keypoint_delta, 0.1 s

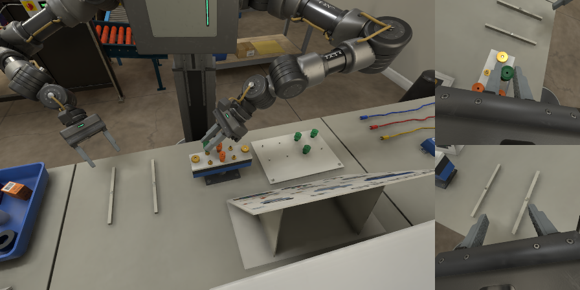R -350 515 389, 56 65 -52, -69 1 -73, 72. L -30 472 403, -68 67 -28, -38 0 93, 21. Camera 1429, 0 76 64, 100 0 0

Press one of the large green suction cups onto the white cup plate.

R500500500 L500505500508500480492500519
